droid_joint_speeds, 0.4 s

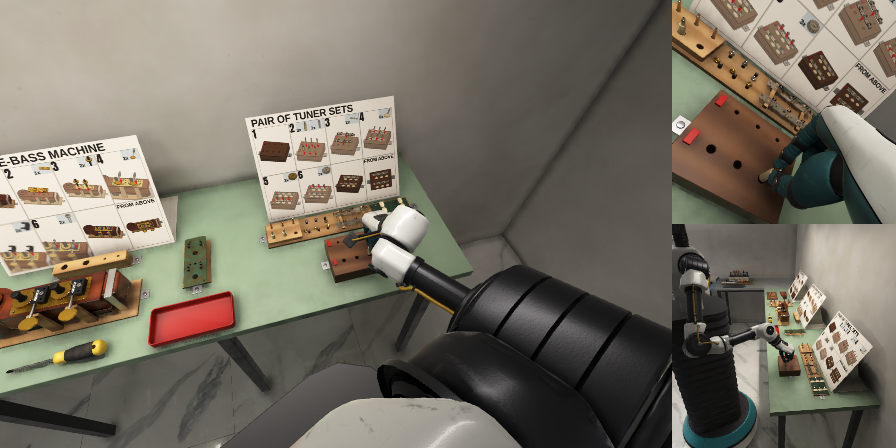R joints -21 36 114 9 -60 43, 357 -405 81, 0 0 -100, 92 -39 0, 0, tips 16 38 124, 16 54 126, 6 44 66, -10 42 59, -22 41 54. Torso joints 451. Base. Head -38 52. Camera 49 -52 747, 49 -38 -78, -62 -79 0

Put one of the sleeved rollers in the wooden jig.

[0.01, -0.04, -0.05, -0.02, 0.04, -0.03, 1.00, 0.000, 0.000, 0.000, 0.000, 0.000, 0.000, 0.000, 0.000, 0.000, 0.000, 0.000, 0.000, 0.000, 0.000, 0.000, 0.000, 0.000, 0.000, 0.000, 0.00, 0.00]
